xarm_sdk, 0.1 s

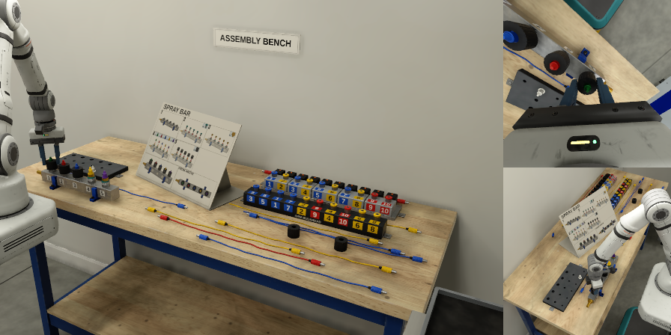R 408 200 90, 0 0 -100, -66 75 0, 35. Base. Camera -716 -1198 741, 82 43 -38, 47 -88 1
arm.set_servo_cartesian([408.4, 200.1, 90.0, -179.9, -0.1, -138.4])
arm.set_gripper_position(273)
base.move(0.0, 0.0, 0.0)

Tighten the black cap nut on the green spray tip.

arm.set_servo_cartesian([408.5, 200.2, 89.8, -180.0, -0.2, -138.3])
arm.set_gripper_position(197)
